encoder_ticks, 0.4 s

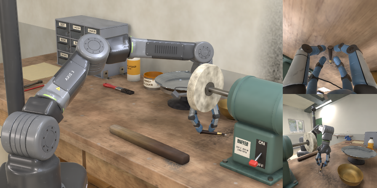R joints -68 58 -62 64 -144 -81 161, 523 325 25, 9 -20 -98, 81 58 -5, 36, tips 0 -26 146, 26 0 146, 0 26 147, -26 0 146. Camera 322 -1141 632, -1 95 -32, 100 1 0
1273,2707,1345,2773,410,1124,3883,36,0,-26,146,26,0,146,0,26,147,-26,0,146

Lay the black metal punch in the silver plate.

1294,2733,1339,2750,443,1107,3872,37,0,-26,146,27,0,146,0,26,147,-26,-1,146
